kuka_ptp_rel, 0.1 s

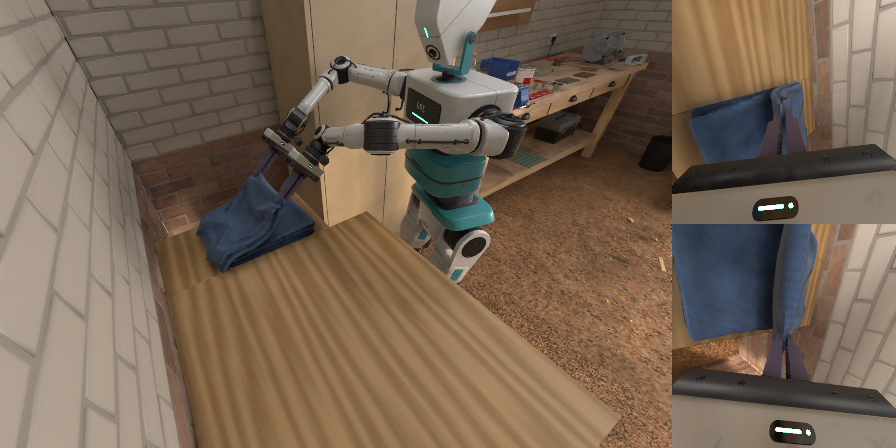R joints 105 48 -124 92 -120 27 -38, 680 -245 177, 72 21 -66, 64 19 75, 7. L joints 97 -7 -112 75 -126 80 18, 619 -31 178, 72 22 -66, 64 19 75, 8. Torso joints 393. Base. Camera 634 836 743, -18 -76 -63, -96 27 -5

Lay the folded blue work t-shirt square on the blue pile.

R: PTP_REL {A1 -0.20, A2 0.53, A3 -0.58, A4 0.79, A5 -0.06, A6 0.17, A7 0.07}
R: GRIP(4.4)
L: PTP_REL {A1 -0.72, A2 -0.12, A3 -0.11, A4 0.70, A5 -0.02, A6 0.10, A7 0.97}
L: GRIP(7.6)
